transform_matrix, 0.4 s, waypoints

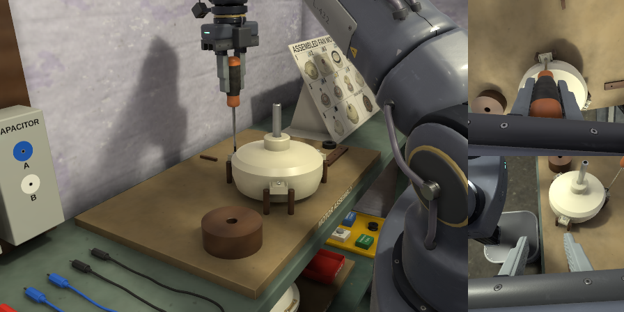R 330 -342 277, 1 70 -71, 100 0 1, 46. L 541 -123 228, -1 0 -100, -27 -96 0, 29. Base. Camera 60 577 405, 53 -77 -37, -83 -56 -3
right matrix: -0.005 1.000 0.006 0.330 0.712 -0.001 0.702 -0.342 0.702 0.007 -0.712 0.277; gripper: 0.046
left matrix: 0.963 -0.269 -0.006 0.541 -0.269 -0.963 0.005 -0.123 -0.007 -0.003 -1.000 0.228; gripper: 0.029
base: 0.000 0.000 0.000

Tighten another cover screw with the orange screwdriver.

right matrix: -0.006 1.000 0.007 0.330 0.712 -0.001 0.702 -0.342 0.702 0.009 -0.712 0.277
left matrix: 0.381 -0.925 -0.001 0.539 -0.925 -0.381 0.003 -0.125 -0.003 -0.001 -1.000 0.224; gripper: 0.000
